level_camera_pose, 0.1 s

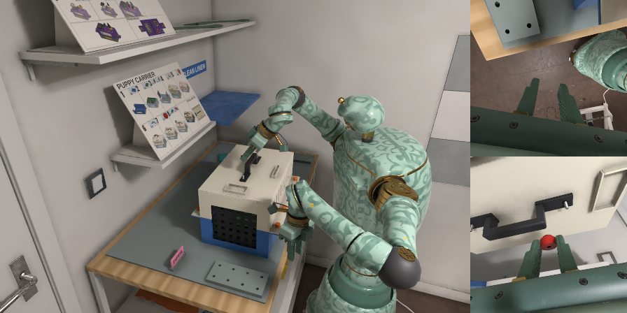R 31 521 1040, -54 82 20, -35 0 -94, 24. L 174 709 743, 0 100 -2, 73 2 68, 30. Base. Camera 1728, -1 45 89, 100 1 0
R508630510446582520465500406024 L544677436500600498573502568030 B500500500

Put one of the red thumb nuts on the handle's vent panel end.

R507634504446582520466500406000
